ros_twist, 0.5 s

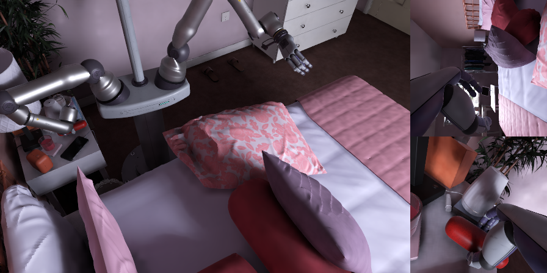R -38 -418 32, -6 -4 -100, -99 -16 7, 54, tips 17 18 136, 26 88 138, 5 88 137, -15 88 133. L 442 637 470, 55 60 -58, -83 51 -25, 56, tips 17 -15 137, 26 -88 137, 5 -88 138, -15 -88 133. Camera 1262 -139 1264, -60 24 -77, 37 93 -1

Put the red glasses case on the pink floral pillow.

right_twist: {linear: {x: 0.131, y: 0.019, z: 0.155}, angular: {x: -0.04, y: 0.33, z: 0.27}}
right_gripper: {position: 0.038}
right_thumb: {thumb_x: 0.000, thumb_y: 0.000, thumb_z: 0.000}
right_index: {index_x: 0.000, index_y: 0.000, index_z: 0.000}
right_middle: {middle_x: 0.000, middle_y: 0.000, middle_z: 0.000}
right_ring: {ring_x: 0.000, ring_y: 0.000, ring_z: 0.000}
left_twist: {linear: {x: 0.000, y: 0.000, z: 0.000}, angular: {x: 0.00, y: 0.00, z: 0.00}}
left_gripper: {position: 0.056}
left_thumb: {thumb_x: 0.000, thumb_y: 0.000, thumb_z: 0.000}
left_index: {index_x: 0.000, index_y: 0.000, index_z: 0.000}
left_middle: {middle_x: 0.000, middle_y: 0.000, middle_z: 0.000}
left_ring: {ring_x: 0.000, ring_y: 0.000, ring_z: 0.000}
